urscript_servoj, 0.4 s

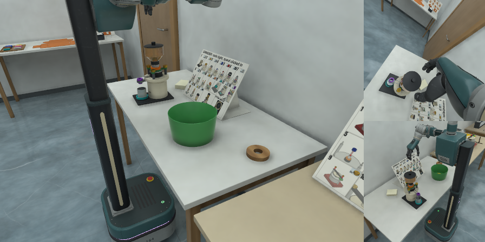R joints 85 3 -69 123 76 -81 39, 260 207 1235, -6 -1 -100, 17 99 -2, 70, tips 15 4 124, 24 89 126, 6 89 126, -10 40 66, -22 39 59. Torso joints 844. Base. Camera -184 -1089 1333, 37 80 -48, 90 -44 -4
servoj([1.4778, 0.0515, -1.2083, 2.1530, 1.3313, -1.4056, 0.6890])
rq_move(69)
set_thumb([0.015, 0.004, 0.124])
set_index([0.024, 0.089, 0.126])
set_middle([0.006, 0.089, 0.126])
set_ring([-0.010, 0.040, 0.066])
set_little([-0.022, 0.039, 0.059])
set_torso([0.844])
set_base([0.000, 0.000, 0.0000])

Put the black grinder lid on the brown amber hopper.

servoj([1.4585, 0.2041, -1.1383, 2.4229, 1.3959, -1.4528, 0.8081])
set_thumb([0.015, 0.005, 0.124])
set_ring([-0.010, 0.040, 0.065])
set_little([-0.021, 0.039, 0.059])
set_base([0.000, 0.000, 0.0001])
